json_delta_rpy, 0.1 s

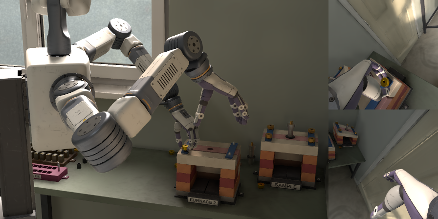R 420 -381 491, 0 0 -100, 100 0 0, 96, tips 15 -12 123, 21 106 124, 4 106 125, -13 107 122, -28 104 102. L 507 153 207, 0 0 -100, -58 81 0, 29, tips 15 -25 124, 24 -69 126, 6 -69 125, -10 -40 66, -22 -39 60. Base. Camera -41 -1502 896, 26 92 -30, 96 -27 0

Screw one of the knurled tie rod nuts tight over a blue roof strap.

{"left": {"rotation": {"roll": 0.3, "pitch": -0.3, "yaw": 5.0}}}
